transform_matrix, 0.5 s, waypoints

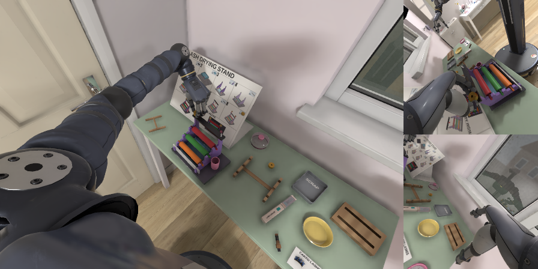R 378 -329 228, 32 12 -94, 88 32 34, 96, tips 15 -12 123, 24 105 125, 7 107 126, -10 40 65, -21 39 60. L 559 356 167, 1 -1 -100, 31 95 -1, 18, tips 15 -30 124, 24 -63 125, 6 -63 125, -10 -43 56, -22 -42 51. Base. Head 33 51. Camera 114 41 703, 52 34 -78, 54 -84 0
right matrix: -0.341 0.883 0.322 0.378 0.940 0.321 0.117 -0.329 0.000 0.342 -0.940 0.228; gripper: 0.096; thumb: 0.015 -0.012 0.123; index: 0.024 0.105 0.125; middle: 0.007 0.107 0.126; ring: -0.010 0.040 0.065; little: -0.021 0.039 0.060
left matrix: -0.950 0.312 0.008 0.559 0.311 0.950 -0.009 0.356 -0.010 -0.006 -1.000 0.167; gripper: 0.018; thumb: 0.015 -0.030 0.124; index: 0.024 -0.063 0.125; middle: 0.006 -0.063 0.125; ring: -0.010 -0.043 0.056; little: -0.022 -0.042 0.051
base: 0.000 0.000 0.000
head: 0.575 0.898

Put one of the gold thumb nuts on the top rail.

right matrix: -0.341 0.883 0.322 0.378 0.940 0.321 0.117 -0.329 0.000 0.343 -0.939 0.228; index: 0.024 0.106 0.124; little: -0.021 0.039 0.059
left matrix: -0.911 -0.411 0.013 0.557 -0.412 0.911 -0.006 0.357 -0.009 -0.011 -1.000 0.172; gripper: 0.026; thumb: 0.016 -0.027 0.124; index: 0.024 -0.067 0.125; middle: 0.006 -0.068 0.125; ring: -0.010 -0.042 0.056
head: 0.572 0.899
